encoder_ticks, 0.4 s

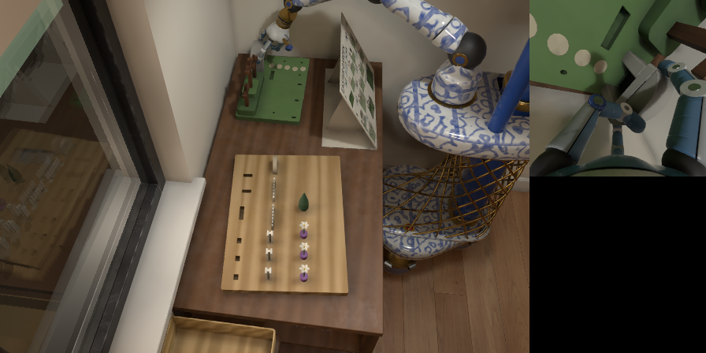R joints 29 65 9 56 6 39 -34, 722 -246 77, 40 4 -92, 91 6 40, 94, tips 0 26 97, 60 33 146, -61 34 146. Torso joints 548. Base. Camera 482 1279 1299, 11 -60 -79, -99 -13 -4
2375,2786,2153,2685,2116,2494,1658,94,0,26,97,60,33,146,-61,34,146,548,0,0,2048

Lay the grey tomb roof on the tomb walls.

2375,2790,2154,2678,2116,2500,1658,98,0,28,100,67,37,146,-59,34,150,548,0,0,2048
